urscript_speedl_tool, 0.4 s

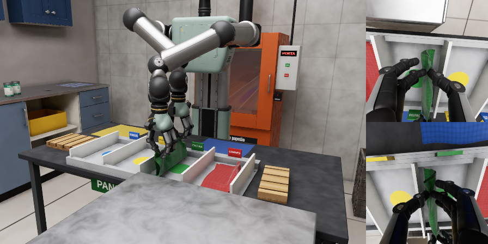R -17 354 1154, 0 100 0, 90 0 -44, 0, tips 0 -4 144, 23 25 147, 0 14 145, -23 25 146. L -81 363 983, 0 100 0, -89 0 45, 0, tips 0 9 144, 23 -25 147, 0 -8 145, -23 -25 146. Base. Camera 460, 0 25 97, 100 -1 0

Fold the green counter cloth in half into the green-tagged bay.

speedl(in_tool([-0.002, -0.015, -0.039, 0.00, 0.00, 0.00]), a=5) # right
rq_move(255) # right
set_thumb([0.000, 0.000, 0.000]) # right
set_index([0.000, 0.000, 0.000]) # right
set_middle([0.000, 0.000, 0.000]) # right
set_ring([0.000, 0.000, 0.000]) # right
speedl(in_tool([0.000, 0.012, -0.011, 0.00, 0.00, 0.00]), a=5) # left
rq_move(255) # left
set_thumb([0.000, 0.000, 0.000]) # left
set_index([0.000, 0.000, 0.000]) # left
set_middle([0.000, 0.000, 0.000]) # left
set_ring([0.000, 0.000, 0.000]) # left
set_base([0.000, 0.000, 0.000])
